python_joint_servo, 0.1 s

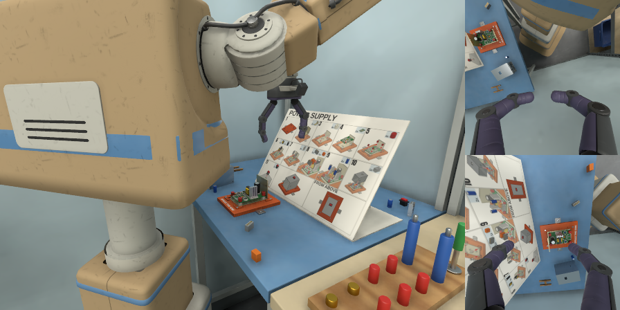R joints 141 49 -118 141 -72 27 54, 274 -293 221, 4 2 -100, -56 83 -1, 92, tips 0 -57 146, 0 52 147. L joints 149 17 -94 109 -84 56 123, 264 138 379, 0 0 -100, -51 86 0, 25, tips 0 21 130, 0 -20 130. Torso joints 538. Base. Camera -386 -371 350, 91 31 -27, 31 -95 -3
right.servo_j([2.463, 0.862, -2.054, 2.455, -1.258, 0.466, 0.945])
right.gripper.move(0.092)
right.move_thumb(0.000, -0.057, 0.146)
right.move_index(0.000, 0.052, 0.147)
left.servo_j([2.596, 0.301, -1.649, 1.899, -1.460, 0.986, 2.149])
left.gripper.move(0.025)
left.move_thumb(0.000, 0.021, 0.130)
left.move_index(0.000, -0.020, 0.130)
torso.move(0.538)
base.move(0.000, 0.000, 0.000)

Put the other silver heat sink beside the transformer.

right.servo_j([2.630, 0.908, -2.117, 2.311, -1.371, 0.599, 0.814])
right.gripper.move(0.075)
right.move_thumb(0.000, -0.050, 0.146)
right.move_index(0.000, 0.040, 0.142)
left.servo_j([2.595, 0.299, -1.650, 1.897, -1.460, 0.985, 2.147])
left.gripper.move(0.024)
left.move_thumb(0.000, 0.022, 0.130)
left.move_index(0.000, -0.021, 0.131)
